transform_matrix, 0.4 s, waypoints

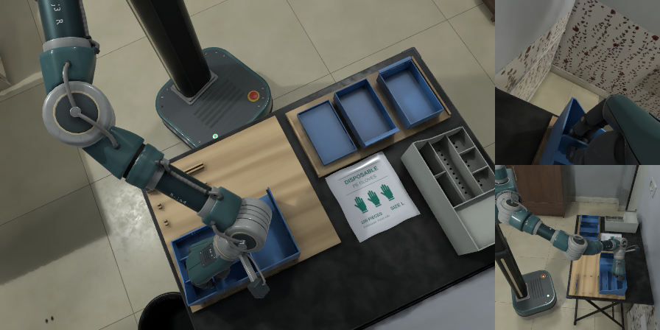R 588 -438 111, 15 -11 -98, -48 -88 3, 0, tips 15 40 124, 24 53 126, 6 54 125, -10 42 56, -22 42 51. Base. Camera 722 -353 1004, -27 15 -95, 73 67 -10
matrix: 0.865 -0.479 0.149 0.588 -0.466 -0.878 -0.111 -0.438 0.184 0.027 -0.983 0.111; gripper: 0.000; thumb: 0.015 0.040 0.124; index: 0.024 0.053 0.126; middle: 0.006 0.054 0.125; ring: -0.010 0.042 0.056; little: -0.022 0.042 0.051
base: 0.000 0.000 0.000

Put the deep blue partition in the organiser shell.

matrix: 0.869 -0.477 0.132 0.592 -0.459 -0.876 -0.147 -0.431 0.186 0.067 -0.980 0.108; thumb: 0.017 0.055 0.119; index: 0.022 0.044 0.123; middle: 0.006 0.048 0.122; ring: -0.011 0.043 0.056; little: -0.021 0.041 0.051
